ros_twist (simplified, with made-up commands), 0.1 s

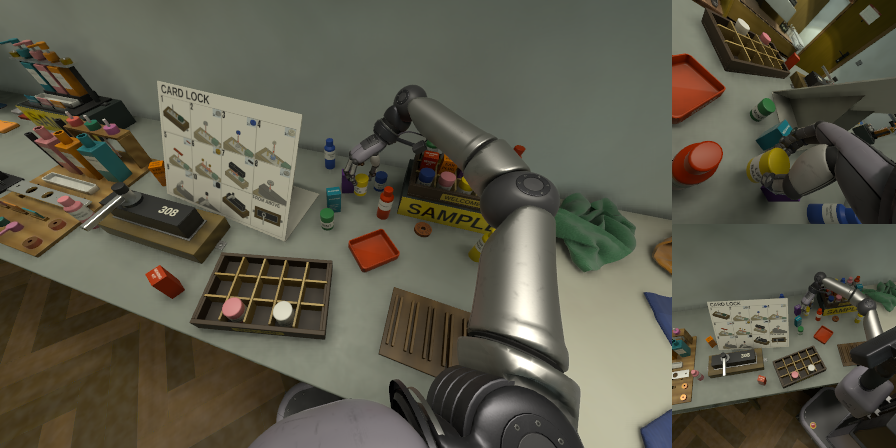R 567 -186 92, 0 0 -100, -3 100 0, 28, tips 13 18 104, 20 59 105, 6 59 105, -8 34 51. Base. Head -13 52. Camera 125 -18 493, 60 -13 -79, -22 -98 0

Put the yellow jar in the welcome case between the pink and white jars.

twist: {linear: {x: -0.096, y: 0.096, z: 0.123}, angular: {x: 0.01, y: 0.00, z: 0.17}}
gripper: {position: 0.013}
thumb: {thumb_x: 0.000, thumb_y: 0.000, thumb_z: 0.000}
index: {index_x: 0.000, index_y: 0.000, index_z: 0.000}
middle: {middle_x: 0.000, middle_y: 0.000, middle_z: 0.000}
ring: {ring_x: 0.000, ring_y: 0.000, ring_z: 0.000}
cmd_vel: {linear: {x: 0.000, y: 0.000}, angular: {z: 0.00}}
head: {pan: 0.00, tilt: 0.00}
